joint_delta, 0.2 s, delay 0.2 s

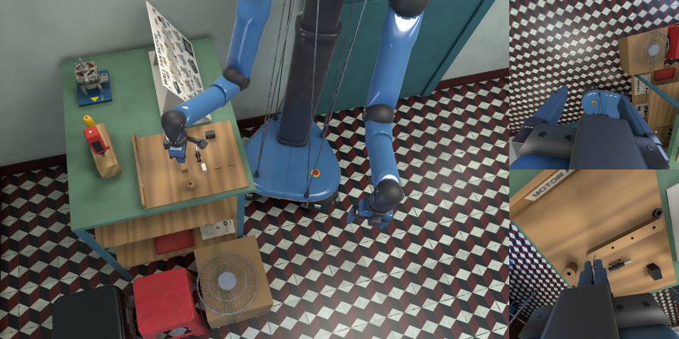R joints 29 11 100 0 -110 56, 448 -416 93, 1 -1 -100, -100 -9 -1, 8. L joints 2 28 81 0 -109 -2, 595 231 130, 0 0 -100, 0 -100 0, 94. Torso joints 742. Base. Camera 1103 -108 1356, -46 -3 -89, -15 99 4

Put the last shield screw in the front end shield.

R573512554509476431492 L499501498499501501500 B500500500
